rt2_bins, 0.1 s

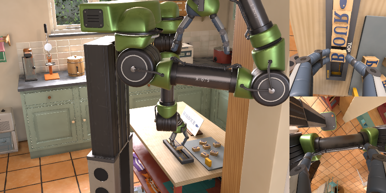R 263 -215 1634, 0 0 -100, 100 0 0, 126, tips 0 -75 146, 12 74 147, -12 74 147. L 87 578 880, -2 -1 -100, 83 56 -2, 37, tips 0 27 145, 12 -27 146, -12 -26 147. Base. Camera 342 -1084 1791, -26 91 -33, 96 27 -1

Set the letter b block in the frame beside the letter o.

0 128 128 128 128 128 128 0 128 128 128 128 128 128 128 128 128 128 128 126 128 128 128 212 128 128 128 128 128 128 128 128 128 128 128 128
